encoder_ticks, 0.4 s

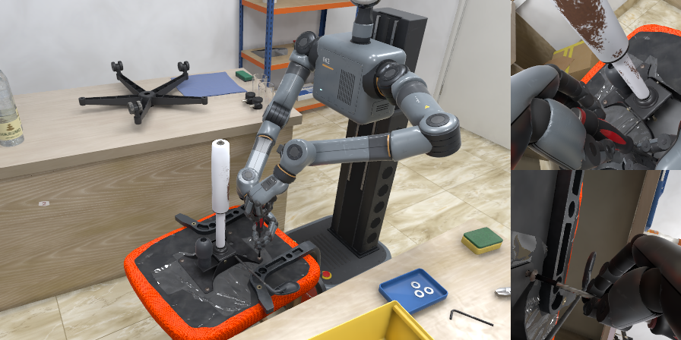R joints 35 -1 -45 43 -76 35 17, 565 219 696, 68 52 -51, -61 79 0, 0, tips 17 43 123, 24 52 125, 6 48 125, -13 48 121. L joints 51 79 -71 120 47 -49 66, 568 230 829, -7 -6 -100, -99 8 6, 21, tips 20 -30 123, 26 -69 124, 6 -66 123, -13 -41 61. Torso joints 585. Camera 1092 1025 1584, -45 -71 -54, -86 52 3
2448,2033,1537,2537,1186,2446,2238,0,17,43,123,24,52,125,6,48,125,-13,48,121,2624,2952,1244,3409,2581,1489,2794,21,20,-30,123,26,-69,124,6,-66,123,-13,-41,61,585

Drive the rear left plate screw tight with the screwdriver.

2446,2028,1543,2530,1185,2448,2230,0,19,57,117,23,43,121,6,43,122,-13,47,120,2746,2986,1144,3332,3028,1697,2130,6,17,-42,120,25,-60,122,6,-61,122,-13,-41,58,588
